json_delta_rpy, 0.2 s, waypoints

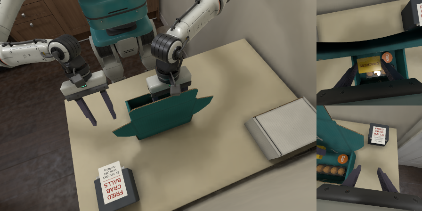R 522 -178 926, 46 0 -89, 1 -100 0, 63. L 565 67 914, 17 -1 -98, 1 -100 1, 86. Camera 806 -37 1471, -43 10 -90, 33 94 -5

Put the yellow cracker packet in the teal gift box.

{"right": {"position": {"x": 8.3, "y": -5.5, "z": 3.9}, "rotation": {"roll": 1.3, "pitch": -0.9, "yaw": 7.2}, "grip": 0.28}, "left": {"position": {"x": 0.6, "y": -0.7, "z": -19.0}, "rotation": {"roll": 0.0, "pitch": -0.1, "yaw": -0.2}, "grip": 0.66}}
